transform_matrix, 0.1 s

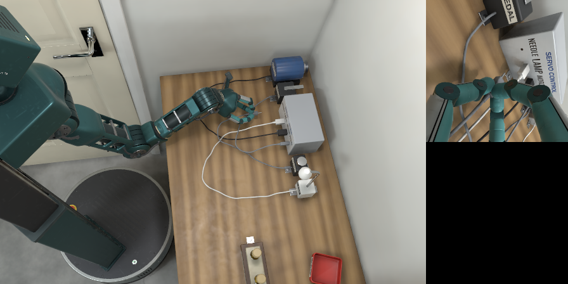R 554 -296 62, 49 -65 -58, -35 -76 55, 1, tips 0 -12 152, 1 0 145, -12 7 152. Base. Camera -37 -530 1255, 32 21 -92, 60 -80 3
matrix: 0.796 -0.354 0.492 0.554 0.063 -0.759 -0.648 -0.296 0.603 0.547 -0.581 0.062; gripper: 0.001; thumb: 0.000 -0.012 0.152; index: 0.001 0.000 0.145; middle: -0.012 0.007 0.152
base: 0.000 0.000 0.000

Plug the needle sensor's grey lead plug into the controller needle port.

matrix: 0.796 -0.353 0.492 0.557 0.063 -0.759 -0.648 -0.299 0.603 0.546 -0.582 0.062; gripper: 0.000; thumb: -0.001 0.007 0.140; index: -0.003 -0.003 0.143; middle: 0.009 -0.011 0.135
